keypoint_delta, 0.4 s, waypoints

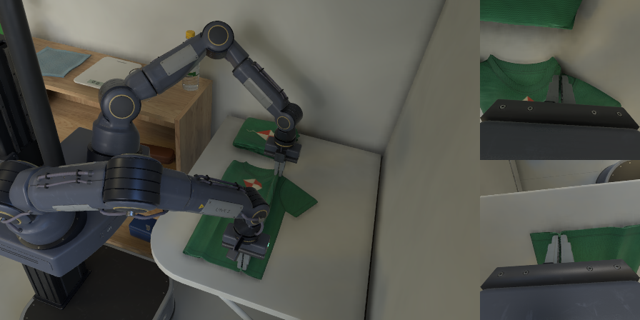R 77 897 632, 0 100 0, -95 0 32, 3. L 200 898 1006, 0 100 0, 94 0 -33, 4. Base. Camera 1684, 5 65 76, 100 -8 0

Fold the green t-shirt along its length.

R489470505498500501506500499 L489470505498500502506500498 B500500500
